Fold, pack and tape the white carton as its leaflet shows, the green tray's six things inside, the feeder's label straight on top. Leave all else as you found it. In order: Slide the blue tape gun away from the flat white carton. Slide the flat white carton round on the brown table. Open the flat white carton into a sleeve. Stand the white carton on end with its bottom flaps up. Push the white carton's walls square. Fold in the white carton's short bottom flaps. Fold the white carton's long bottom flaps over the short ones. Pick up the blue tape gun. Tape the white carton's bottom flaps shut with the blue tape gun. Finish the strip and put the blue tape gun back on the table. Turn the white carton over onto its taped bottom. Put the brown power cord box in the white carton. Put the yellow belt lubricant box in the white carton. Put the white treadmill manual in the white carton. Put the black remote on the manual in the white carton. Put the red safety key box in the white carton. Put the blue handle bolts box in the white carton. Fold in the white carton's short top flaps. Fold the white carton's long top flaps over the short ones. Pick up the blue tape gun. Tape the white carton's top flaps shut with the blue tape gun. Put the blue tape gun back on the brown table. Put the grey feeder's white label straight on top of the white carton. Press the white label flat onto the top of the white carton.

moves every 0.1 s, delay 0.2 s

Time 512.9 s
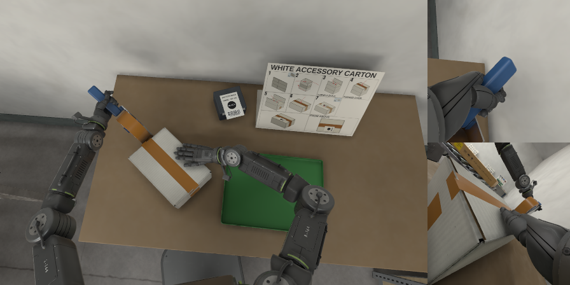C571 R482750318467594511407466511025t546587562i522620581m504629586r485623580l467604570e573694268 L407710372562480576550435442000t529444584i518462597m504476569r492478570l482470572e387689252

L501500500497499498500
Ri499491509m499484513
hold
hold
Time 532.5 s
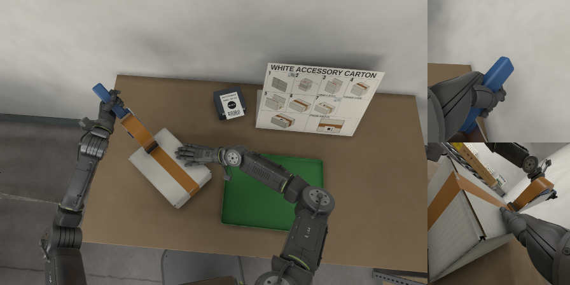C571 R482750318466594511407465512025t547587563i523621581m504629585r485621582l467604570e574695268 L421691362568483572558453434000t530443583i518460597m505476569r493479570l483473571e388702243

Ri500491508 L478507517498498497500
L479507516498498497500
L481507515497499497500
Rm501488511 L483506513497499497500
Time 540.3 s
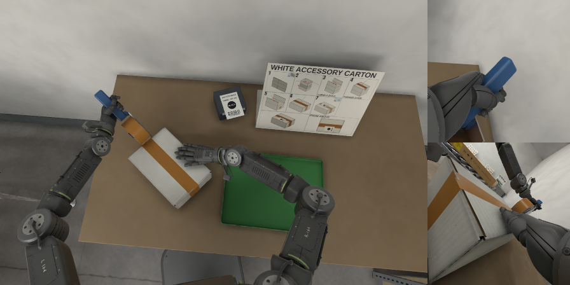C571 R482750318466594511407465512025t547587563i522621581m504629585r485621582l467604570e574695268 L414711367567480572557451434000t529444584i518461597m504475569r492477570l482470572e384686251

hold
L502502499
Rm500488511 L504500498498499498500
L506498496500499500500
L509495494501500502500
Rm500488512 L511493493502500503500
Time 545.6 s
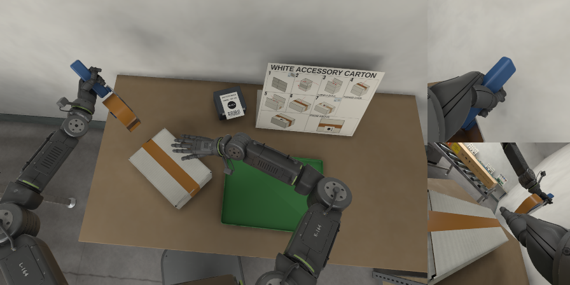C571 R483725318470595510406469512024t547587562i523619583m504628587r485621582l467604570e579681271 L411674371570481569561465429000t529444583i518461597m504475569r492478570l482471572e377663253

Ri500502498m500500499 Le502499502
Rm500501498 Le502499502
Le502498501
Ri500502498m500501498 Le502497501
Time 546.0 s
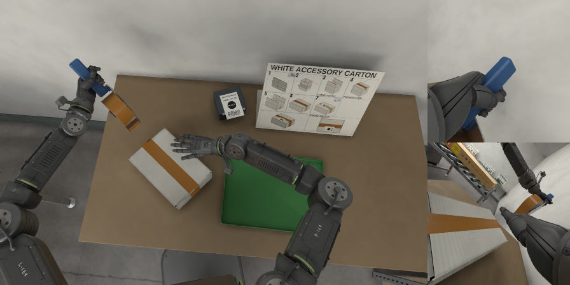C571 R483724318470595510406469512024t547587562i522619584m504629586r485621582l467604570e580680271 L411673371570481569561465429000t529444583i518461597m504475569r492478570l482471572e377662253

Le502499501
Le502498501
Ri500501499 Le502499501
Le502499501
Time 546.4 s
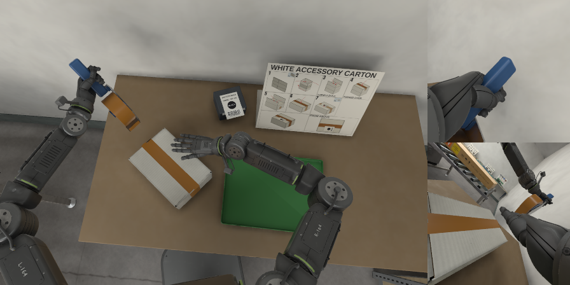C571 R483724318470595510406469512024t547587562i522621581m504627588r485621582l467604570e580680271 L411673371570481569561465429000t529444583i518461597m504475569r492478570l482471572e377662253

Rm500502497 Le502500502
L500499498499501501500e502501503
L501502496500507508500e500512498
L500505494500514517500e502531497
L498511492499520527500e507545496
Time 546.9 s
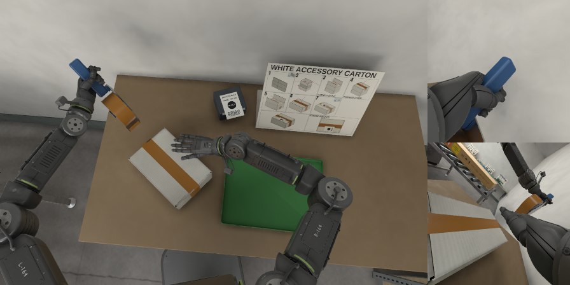C571 R483724318470595510406469512024t547587562i523622580m504627589r485621582l467604570e579681271 L411673371570481569561465429000t529444583i518461597m504475569r492478570l482471572e377662253

L493516490499523534500e512542500
L490520488499526539500e516526507
L493520486500530542500e519506515
L497519486500533544500e523487522
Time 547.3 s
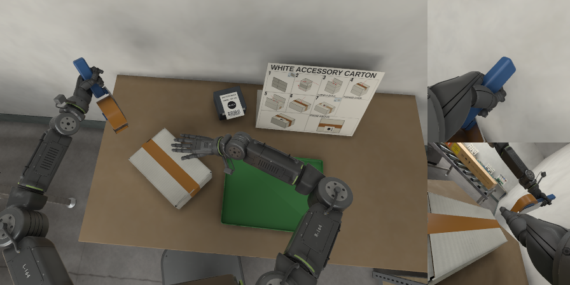C571 R483724318470595510406469512024t547587562i523622580m504626589r485621582l467604570e580680271 L412676370584499555554479418000t529444583i518461597m504475569r492478570l482471572e378673252

L501518486500534545500e527474526
L502516486500532542500
L502512488500528537500
L502508490499520528500t500479470
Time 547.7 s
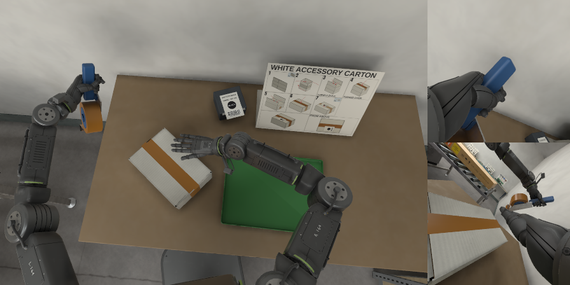C571 R483724318470595510406469512024t547587562i523622580m504626589r485621582l467604570e579680271 L410685365588540526529499404000t529444583i518461597m504475569r492478570l482471572e384673256

L502503493499512517500
hold
L501498496
hold
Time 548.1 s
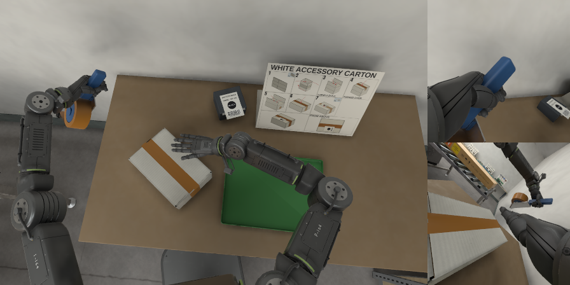C571 R483724318470595510406469512024t547587562i523622580m504626589r485621582l467604570e580680271 L410690362575566506503505400000t529443583i518461597m504475569r492478570l482471572e391666263

L500497497500500503500
hold
L501498497500500503500
hold
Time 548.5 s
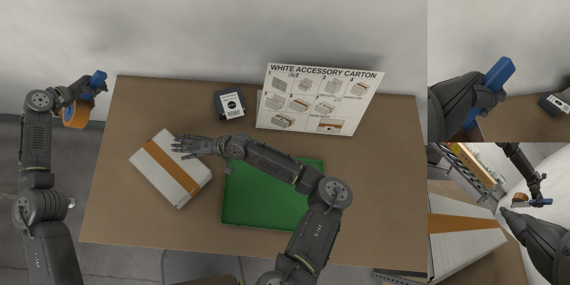C571 R483724318470595510406469512024t547587562i523622580m504626589r485621582l467604570e580680271 L410690362573568505501505400000t529443583i518461597m504475569r492478570l482471572e392665263

L501498497
hold
hold
hold
L501497496
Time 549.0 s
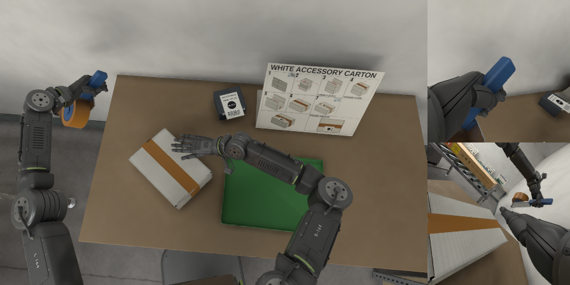C571 R483724318470595510406469512024t547587562i523622580m504626589r485621582l467604570e580680271 L410690362572569505501506400000t529443583i518461597m504475569r492478570l482471572e392665263

hold
L501498496
hold
hold
hold
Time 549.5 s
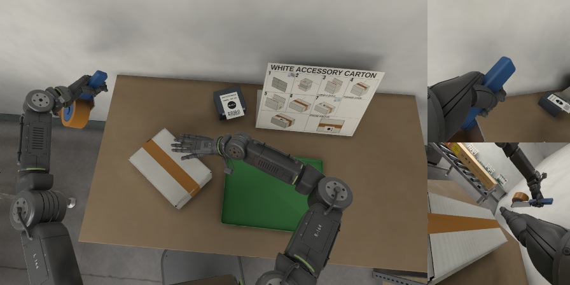C571 R483724318470595510406469512024t547587562i523622580m504626589r485621582l467604570e580680271 L410690362572569505501506400000t529443583i518461597m504475569r492478570l482471572e391665263

L503503490500501503500
L505508480500502505500
L509519463500504508500
L513527447499506510500
L517535434499508512500e452517449
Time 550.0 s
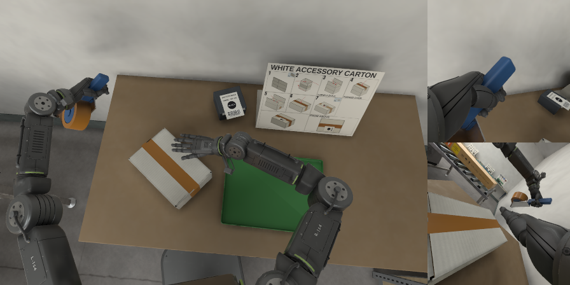C571 R483724318470595510406469512024t547587562i523622580m504626589r485621582l467604570e580680271 L411692359571571504500506400000t529443583i518460597m504475569r492478570l482471572e388667260

L520539427499509513500e456512447
L522542424499510513500e462507449
L522543423499511513500e468504451
L522543423499511513500e474502456
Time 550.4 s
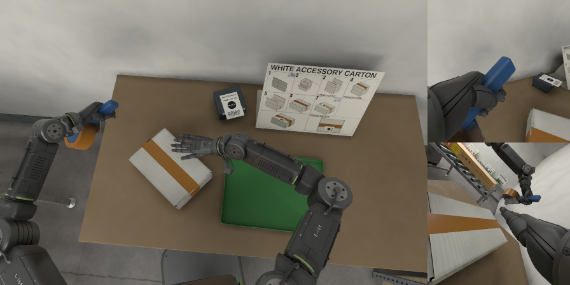C571 R483724318470595510406469512024t547587562i523622580m504626589r485621582l467604570e580680271 L415703340562579500492506400000t529443583i518460597m504475569r492478570l482471572e372673245

L522543422499511514500e478499459
L522543422498510514500e482500462
L522543423498510514500e485500465
L522543423499510514500e489502469
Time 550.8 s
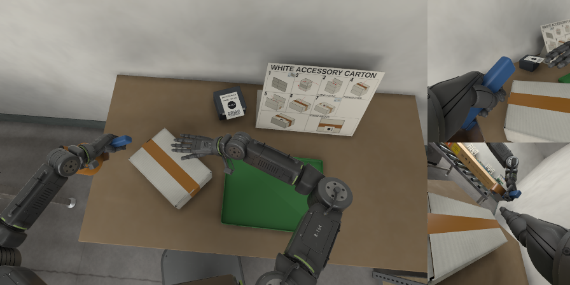C571 R483724318470595510406469512024t547587562i523622580m504626589r485621582l467604570e579681271 L421717316550586495481505402000t529443583i518460597m504475569r492478570l483471572e363674230

L522543424499510514500e491505470
L521543425499510514500e494507474
L520543428499510513500e496509477
L517545438499509512500
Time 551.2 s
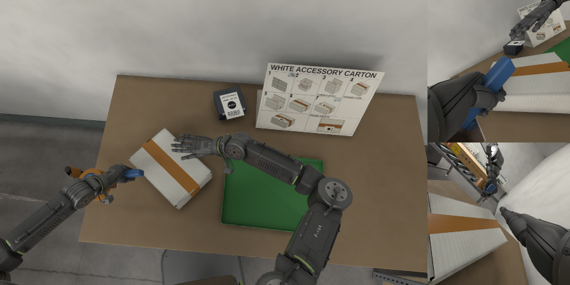C571 R483724318470595510406469512024t547587562i523622580m504626589r485621582l467604570e579681271 L427732293537592490471501404000t530443583i518460597m504475569r492478570l483471572e358675219

L514546450499507509500
L510546468
L506544481499502504500
L503538492500501503500
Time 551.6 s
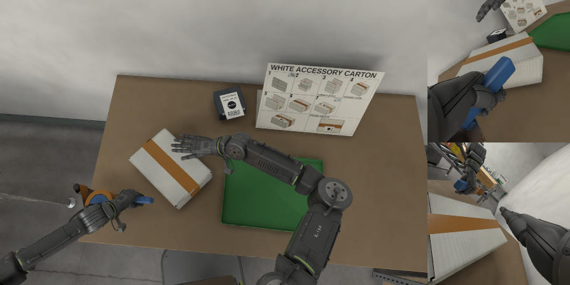C571 R483724317470595510406469512024t547587562i523622580m504626589r485621582l467604570e579680271 L432746274526596487463497407000t530443583i518460597m504475569r492478570l483471572e358678212

L501530496
L500522498
L500514498
L500508499
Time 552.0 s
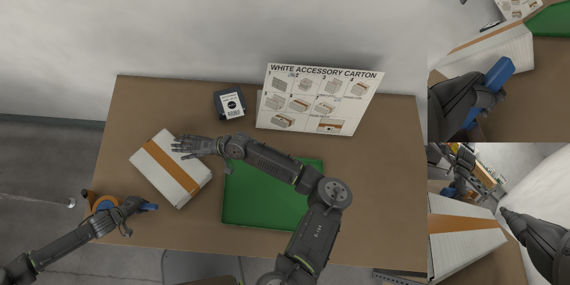C571 R483724318470595510406469512024t547587562i523622580m504626589r485621582l467604570e579681272 L433759271525596486462496408000t530443583i518460597m504475569r492478570l483471572e360685212

hold
hold
hold
hold
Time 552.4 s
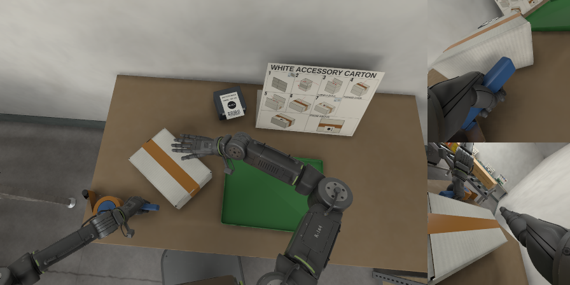C571 R483724318470595510406469512024t547587562i523622580m504626589r485621582l467604570e579680271 L433762271523596486462496408000t529443583i518460597m504475569r492478570l483471572e361687212

L501500499500500498500t500482477i499506498m500500497r500501497l503504494
Lt502494493i499501499m500500498r500500498l501501498
Lt501502500i499498500m500499500r500499500l500499500
Lt500502501i499497500r500498500l499499500
Lt501502501i500497500m500498499r500498500l500499500
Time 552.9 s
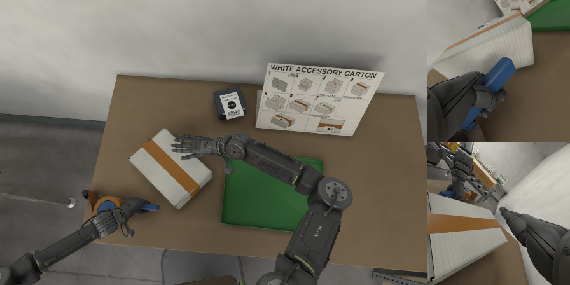C571 R483724318470595510406469512024t547587562i523622580m504626589r485621582l467604570e579681272 L433762271524596487462497408000t530444584i518460597m504476570r493478571l482471572e361687212

L500499499500500500500t500502501i501498500m500498499r499498499l500499500
Lt498514511i502489504m500488514r498488511l498491509
Lt492538519i502476507m500468526r497463525l496470518
Lt485551518i501468506m499456528r499453525l495458515
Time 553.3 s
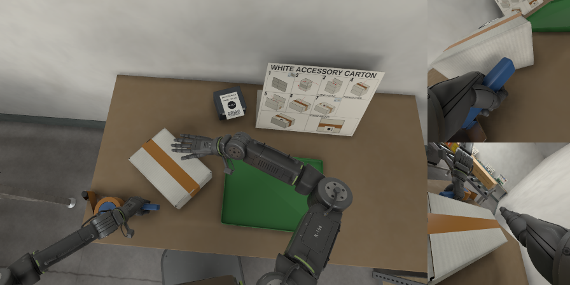C571 R483724318470595510406469512024t547587562i523622580m504626589r485621582l467604570e579681272 L433762271524596487462497407000t531447585i518455598m504473574r492475574l481468575e361687212

Lt487537511i501470503m499453518r500459516
Lt489518503i498490501m500464506r498479504l500483500
Lt494503500i498502500m500480501r499491501l502497500
Lt496500499i498508500m500489500r499496501l501500500
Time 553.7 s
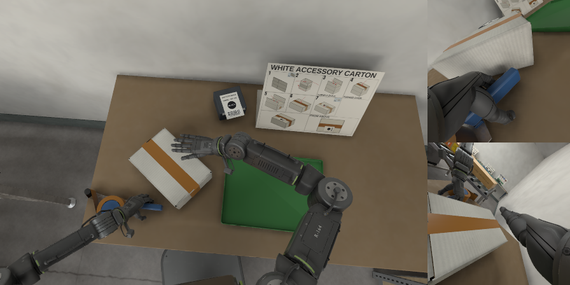C571 R483724318470595510406469512024t547587562i523622580m504626589r485621582l467604570e579681272 L433762271524596487462497408056t518492605i520421605m504427604r491430601l476427592e361687212

Lm499497501r499499501
Lt499501500m499502501l500499500
Lm499510501r499499501
Lt500501500m500513500l500499500
Lm500514500r499499501
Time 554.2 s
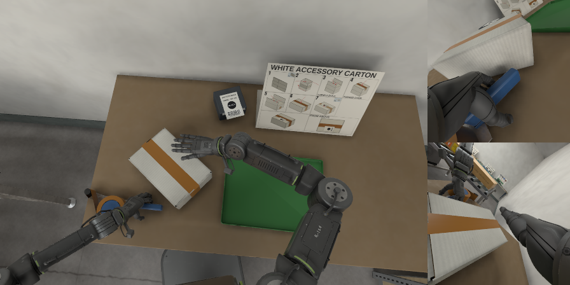C571 R483724317470595510406469512024t547587562i523622580m504626589r485621582l467604570e579681272 L433761271524596487462497408061t513493604i518427605m503412605r490426602l477426592e361687212

Lm500511500
Lm500505500
Lm500501500r499498501
Lm500499500
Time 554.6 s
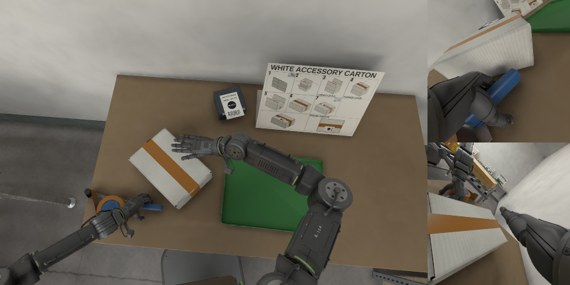C571 R483724317470595510406469512024t547587562i523622580m504626589r485621582l467604570e579681272 L433761271524596487462497408055t513494604i518427605m503427605r490427602l477425592e361687212

hold
Lm500499500
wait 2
L500496498r499498500
L500488498
L500472499
L500456499r500501500
L501441499r501501500
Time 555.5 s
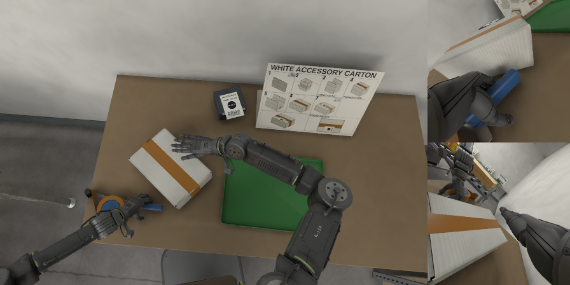C571 R483724318470595510406469512024t547587562i523622580m504626589r485621582l467604570e579681272 L433760271524596487462497408055t513494604i518427605m503427605r489425603l477425592e361686212

L501433498
L501439498
L501451498
L501469498
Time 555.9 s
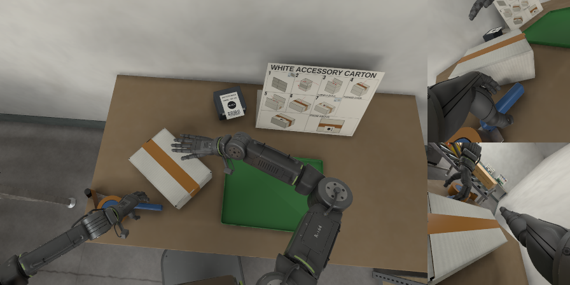C571 R483724317470595510406469512024t547587562i523622580m504626589r485621582l467604570e579681272 L433745271524596487462497407055t513494604i518427605m503427605r489426603l477425592e357679210

hold
hold
hold
hold
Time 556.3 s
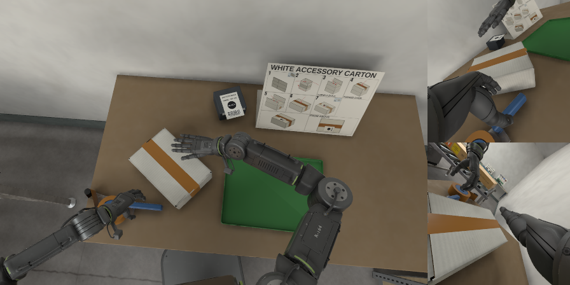C571 R483724318470595510406469512024t547587562i523622580m504626589r485621582l467604570e579681272 L433732271524596487462497408055t513494604i518427605m503427605r490426603l477425592e356673209

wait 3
L500500501
Le501499504
L500500501
hold
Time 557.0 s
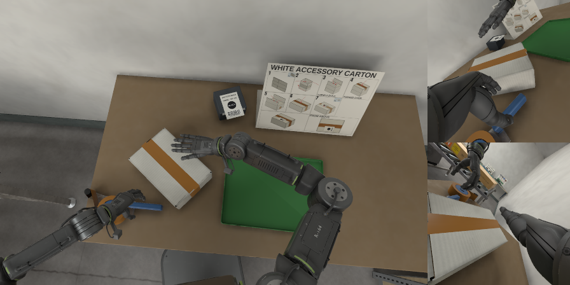C571 R483724318470595510406469512024t547587562i523622580m504626589r485621582l467604570e579681272 L433732271524596487462497408055t513494604i518427605m503427605r490426603l477425592e356673209

hold
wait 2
Rt507495503i499497504m500502498
Rt518475516i498487513m500493506r501496505l500499501
Rt513450531i496478519m500481513r502488511l502496505
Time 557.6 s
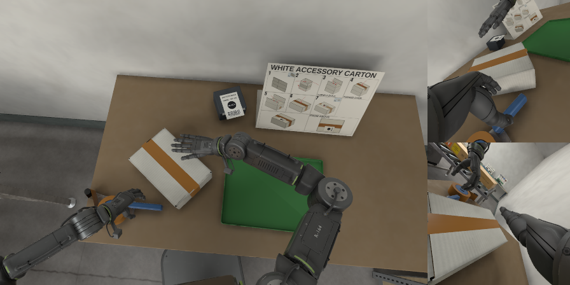C571 R483724318470595510406469512024t547587562i523622580m504626589r485621582l467604570e579681272 L433732271524596487462497408055t513494604i518427605m503427605r490426603l477425592e356673210

Rt488428539i496473520m500468516r503478517l505492509
Rt456424528m500470510r503480513l508487512
Rt455449514i499487506r502481510l507490509
Rt470469501r501488505
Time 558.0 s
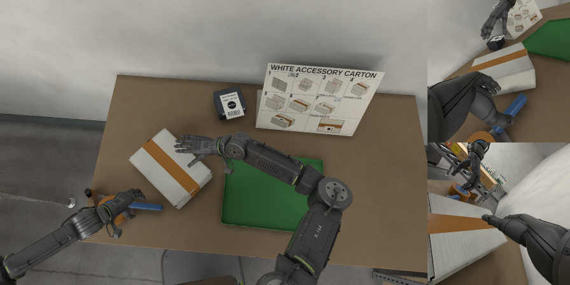C571 R483724318470595510406469512048t562545590i519602598m504609601r487610592l468601575e579681272 L433732271524596487462497408055t513494604i518427605m503427605r490426603l477425592e356673210

Rt488487497r501492503l502497503
Rt494493498i500499501l502497502
Rt495497499
hold
